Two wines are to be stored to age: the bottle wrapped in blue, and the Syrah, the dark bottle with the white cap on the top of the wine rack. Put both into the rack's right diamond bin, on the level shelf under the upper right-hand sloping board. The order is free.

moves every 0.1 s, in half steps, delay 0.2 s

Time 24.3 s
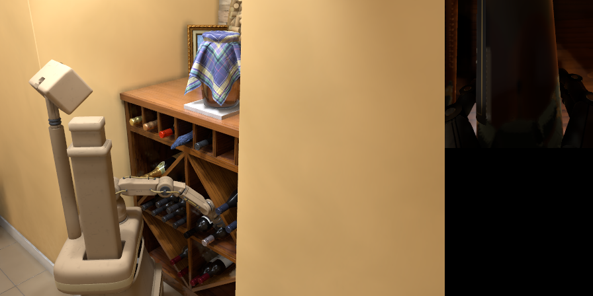C524 R513790652545581538575489435083t500451623i510548623m490549623e443715625

R487492488
R487490488m500501500
R485488487
R482488487
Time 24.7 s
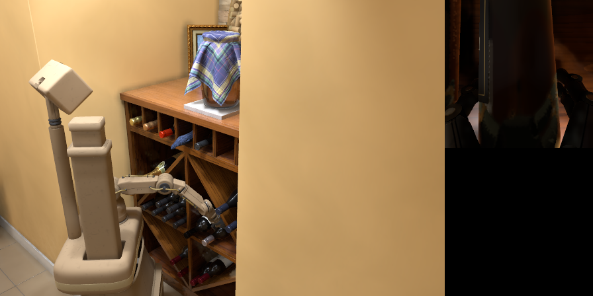C524 R511788650545581538576489436081t500452622i510548623m490547623e443710624

R482488484
R481484483
R476480478
R473476476
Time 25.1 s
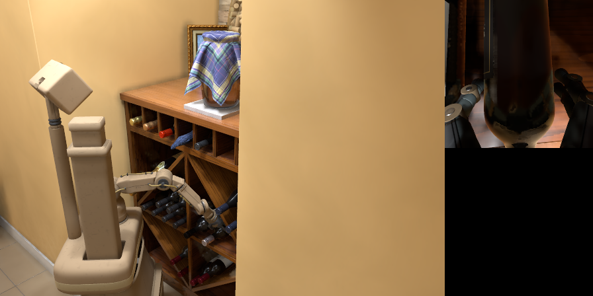C524 R508786646545581538576489435082t500452622i510548623m490547623e443704622

R469470472
R463464466
R453460460501498501500
R447456457503498503500
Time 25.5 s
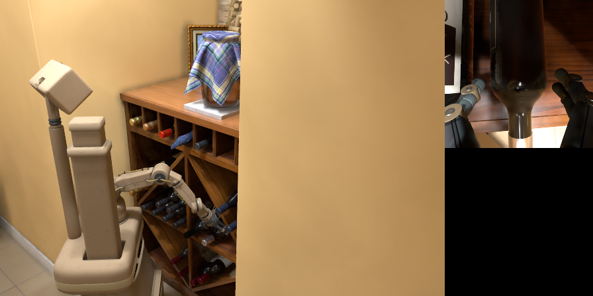C524 R502780640545581538576488435082t500452622i510548623m490547623e440695618

R444450457506496503500
R443444459507494501500t500501500i500499500m500499500
R450436463510496501500
R460428467511498499500
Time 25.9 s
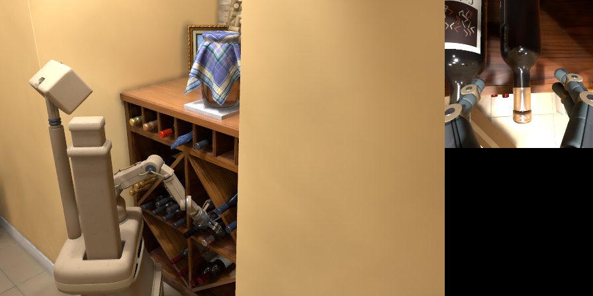C524 R491770631544580541577491436082t500452622i510548623m490548623e433682612

R472418472513498495500
R478408474513498495500i500499500
R485400478514500496500
R492398482513502495500
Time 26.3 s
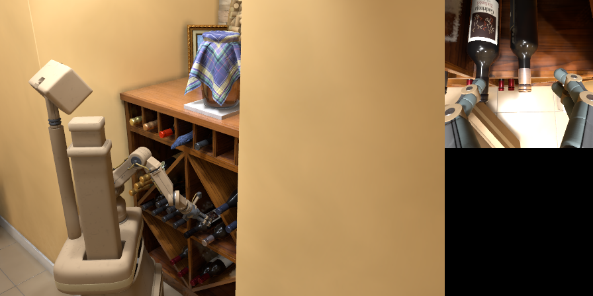C524 R482753623545575549578494437080t500452622i510547623m490547623e422671606

R495398485513502495500
R497396489513500495500
R498394490510502495500t500501500m500499500
R498396493510502495500
